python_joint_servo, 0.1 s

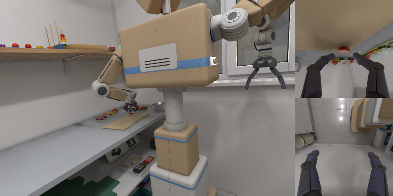R joints -31 129 13 138 -50 5 66, 248 -383 227, 0 0 -100, 0 100 0, 126, tips 0 -74 146, 0 74 147. L joints -39 30 -6 117 43 -49 -64, 236 528 50, 48 55 -68, -64 75 15, 48, tips 0 32 146, 0 -32 147. Torso joints 657. Base. Camera -718 -367 381, 79 59 -18, 57 -81 -12
right.servo_j([-0.545, 2.253, 0.231, 2.416, -0.875, 0.093, 1.150])
right.gripper.move(0.126)
right.move_thumb(0.000, -0.074, 0.146)
right.move_index(0.000, 0.074, 0.147)
left.servo_j([-0.688, 0.528, -0.109, 2.036, 0.753, -0.860, -1.125])
left.gripper.move(0.048)
left.move_thumb(0.000, 0.032, 0.146)
left.move_index(0.000, -0.032, 0.147)
torso.move(0.657)
base.move(0.000, 0.000, 0.000)

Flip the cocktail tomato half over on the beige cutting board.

right.servo_j([-0.547, 2.254, 0.232, 2.414, -0.874, 0.094, 1.150])
left.servo_j([-0.678, 0.496, -0.152, 2.000, 0.829, -0.768, -1.201])
left.gripper.move(0.047)
left.move_thumb(0.000, 0.033, 0.146)
left.move_index(0.000, -0.032, 0.146)
